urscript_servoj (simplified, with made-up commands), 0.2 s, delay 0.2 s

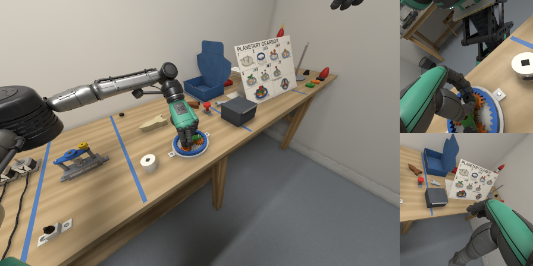R joints 137 41 -72 91 -90 101 -137, 521 -142 387, 0 1 -100, 99 16 1, 96, tips 15 -12 123, 21 106 124, 4 106 125, -13 107 122, -28 104 102. L joints 112 44 -98 80 131 -96 -102, 513 184 56, 0 1 -100, 74 67 0, 16, tips 16 -31 124, 24 -62 125, 6 -63 125, -10 -43 56, -22 -42 51. Torso joints 140. Base. Camera 206 23 383, 72 23 -66, 25 -97 -7
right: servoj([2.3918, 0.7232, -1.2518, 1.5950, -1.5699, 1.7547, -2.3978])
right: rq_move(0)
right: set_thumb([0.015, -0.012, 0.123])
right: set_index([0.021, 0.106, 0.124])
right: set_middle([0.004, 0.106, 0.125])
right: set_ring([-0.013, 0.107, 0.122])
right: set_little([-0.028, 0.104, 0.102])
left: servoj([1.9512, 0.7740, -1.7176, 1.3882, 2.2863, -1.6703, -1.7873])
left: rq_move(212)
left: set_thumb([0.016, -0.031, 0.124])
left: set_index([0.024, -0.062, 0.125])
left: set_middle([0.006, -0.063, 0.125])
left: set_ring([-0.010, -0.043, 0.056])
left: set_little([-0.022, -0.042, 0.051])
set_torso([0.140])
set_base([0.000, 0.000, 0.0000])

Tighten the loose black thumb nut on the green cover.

right: servoj([2.3922, 0.7215, -1.2519, 1.5943, -1.5700, 1.7551, -2.3969])
left: servoj([1.9510, 0.7941, -1.7166, 1.4046, 2.2873, -1.6433, -1.7440])
left: rq_move(247)
left: set_thumb([0.016, -0.032, 0.124])
left: set_index([0.023, -0.062, 0.125])
left: set_middle([0.007, -0.062, 0.125])
left: set_little([-0.021, -0.042, 0.051])
set_base([0.000, 0.000, -0.0007])
